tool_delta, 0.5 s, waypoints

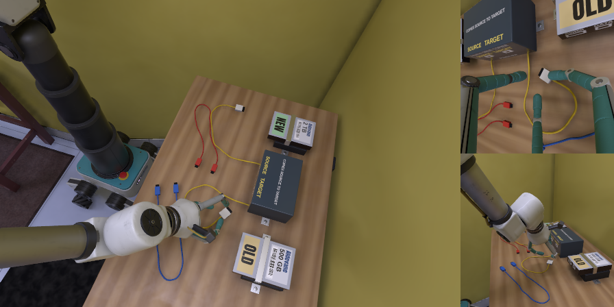R 24 705 210, 51 79 35, -64 62 -45, 40, tips 0 -26 199, 23 13 200, -22 13 200. Camera 781, 7 87 48, 100 -8 0

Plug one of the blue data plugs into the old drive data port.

R457520444513480479486t500508499i491495498m509494498
